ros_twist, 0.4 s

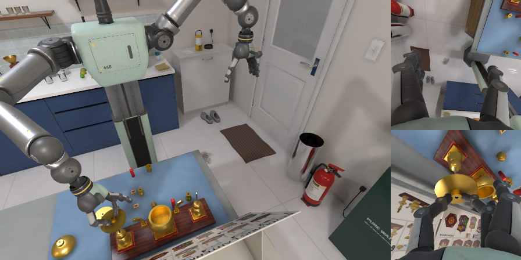R 684 -213 235, 27 23 -94, -65 76 0, 15, tips 0 -16 144, 23 78 145, 0 17 146, -23 78 145. L 456 472 517, 0 0 -100, 0 -100 0, 126, tips 0 76 145, 23 -74 147, 0 -74 147, -23 -74 147. Base. Camera 1144 -89 906, -71 33 -63, 45 89 -3

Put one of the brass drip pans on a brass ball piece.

right_twist: {linear: {x: -0.002, y: 0.000, z: -0.013}, angular: {x: 0.00, y: 0.00, z: 0.00}}
right_gripper: {position: 0.001}
right_thumb: {thumb_x: 0.000, thumb_y: 0.000, thumb_z: 0.000}
right_index: {index_x: 0.000, index_y: 0.000, index_z: 0.000}
right_middle: {middle_x: 0.000, middle_y: 0.000, middle_z: 0.000}
right_ring: {ring_x: 0.000, ring_y: 0.000, ring_z: 0.000}
left_twist: {linear: {x: 0.000, y: 0.000, z: 0.000}, angular: {x: 0.00, y: 0.00, z: 0.00}}
left_gripper: {position: 0.126}
left_thumb: {thumb_x: 0.000, thumb_y: 0.000, thumb_z: 0.000}
left_index: {index_x: 0.000, index_y: 0.000, index_z: 0.000}
left_middle: {middle_x: 0.000, middle_y: 0.000, middle_z: 0.000}
left_ring: {ring_x: 0.000, ring_y: 0.000, ring_z: 0.000}
cmd_vel: {linear: {x: 0.000, y: 0.000}, angular: {z: 0.000}}
